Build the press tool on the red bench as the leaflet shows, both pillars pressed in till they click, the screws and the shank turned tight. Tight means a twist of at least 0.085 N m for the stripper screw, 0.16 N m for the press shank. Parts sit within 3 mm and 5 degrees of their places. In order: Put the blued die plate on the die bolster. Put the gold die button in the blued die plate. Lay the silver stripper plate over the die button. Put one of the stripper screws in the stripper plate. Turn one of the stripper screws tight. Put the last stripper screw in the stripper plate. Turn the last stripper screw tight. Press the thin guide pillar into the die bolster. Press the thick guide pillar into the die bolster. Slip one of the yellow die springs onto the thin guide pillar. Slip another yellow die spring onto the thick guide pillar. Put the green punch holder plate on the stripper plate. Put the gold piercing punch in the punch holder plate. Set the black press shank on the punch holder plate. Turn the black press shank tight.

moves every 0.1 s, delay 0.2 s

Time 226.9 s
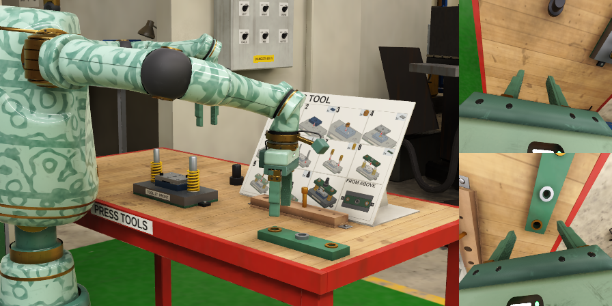C510 R530593602499600500462500408084e475520561 L484571764500600500428500431046e419522796

R513505480499520499500
R507502490500510499500
hold
hold
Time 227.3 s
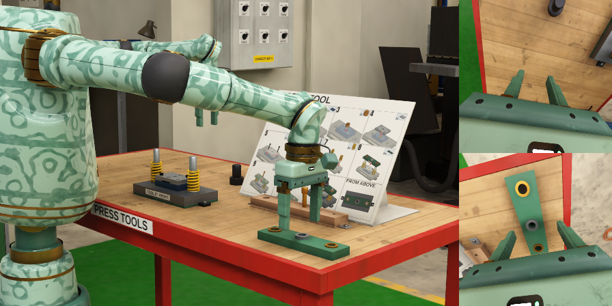C510 R538596591499600500429500430084e475522561 L484571764500600500428500431046e419522796

hold
hold
hold
R501510504
R503521507499499500500
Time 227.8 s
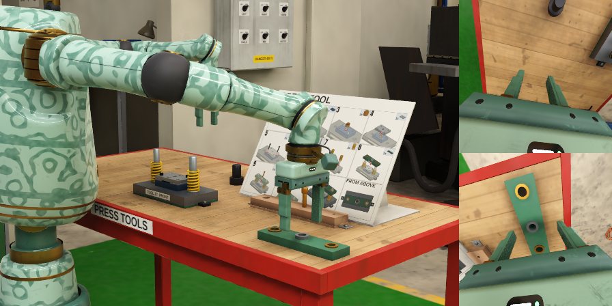C510 R538596590500600500428500431084e475522561 L484571764500600500428500431046e419522796

R503525505
R501522501
R499513500
hold
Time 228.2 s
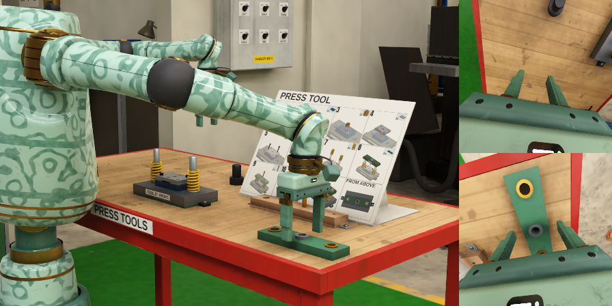C510 R539603592500600499429499430084e477525564 L484571765500600500428500431046e419522796

hold
hold
R500500499500500500460
R500500499500500500460
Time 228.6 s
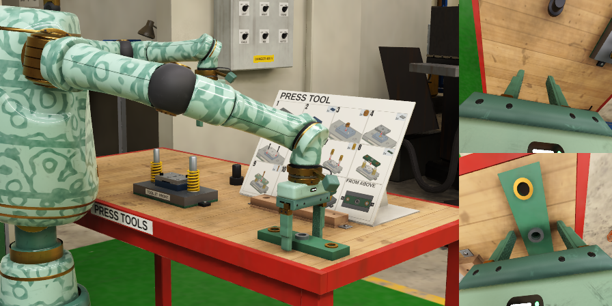C510 R539607592500600499429499430084e477527565 L484571764500600500428500431046e419522796

R499499500500500500460
R500499501500500500490
R500497501500500500490
R500489501500500500490
R498480504500497500500
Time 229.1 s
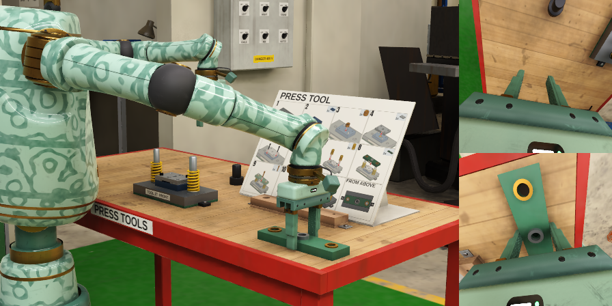C510 R539607592500600499429499430054e477527565 L484571764500600500428500431046e419522796

R490473520501484500500
R481467539501469500500
R475469551501459500500e503487502
R474473555501456500500e506489507
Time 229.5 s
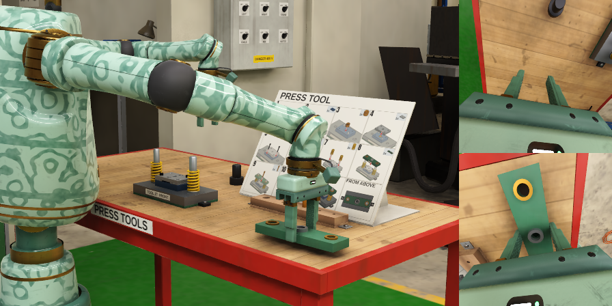C510 R538602595499600499436499423054e476525564 L485571764500600500428500431046e419522796

R472478557501454500500e509492512
R472477558501453500500e512494518
R471477558501453500500e513495522
R471477558501453500500e514495526
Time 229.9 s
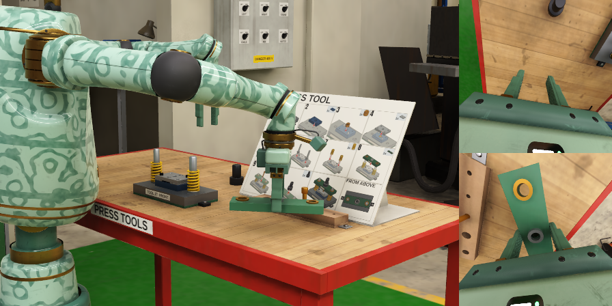C510 R527593618500600499496499400054e478521566 L484571764500600500428500431046e419522796

R471478557501453500500e515494530
R472478557501453500500e515495534
R472479557501454500500e514496538
R472479557501454500500e513496543
